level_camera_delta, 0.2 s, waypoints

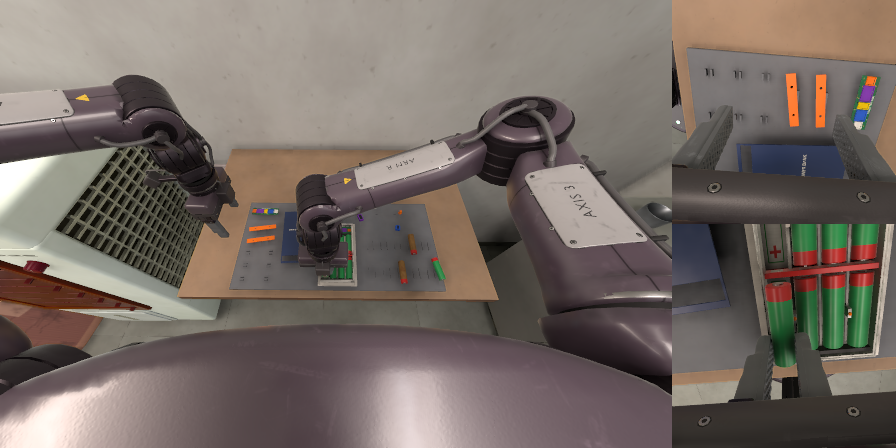R -28 574 213, 0 100 0, 100 0 -2, 17. L -268 467 308, 0 100 0, 2 0 100, 80. Base. Head 0 58. Camera 626, 0 85 53, 100 0 0

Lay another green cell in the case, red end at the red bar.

R499504502500501500495 B500500500
